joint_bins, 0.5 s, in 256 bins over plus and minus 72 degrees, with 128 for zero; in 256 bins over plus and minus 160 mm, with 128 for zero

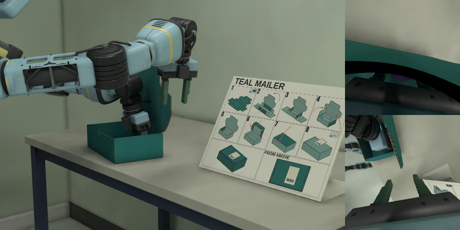R joints 126 27 -76 59 95 -102 -57, 645 -215 982, -3 17 -98, 100 1 -3, 56. L joints 108 -2 -80 62 62 -87 64, 607 -52 806, 22 0 -98, 1 -100 0, 61. Torso joints 345. Base. Camera -61 -1662 1235, 43 89 -18, 90 -44 -1

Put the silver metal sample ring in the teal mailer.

128 128 128 128 128 128 128 130 141 144 137 156 139 116 118 142 128 128 128 128
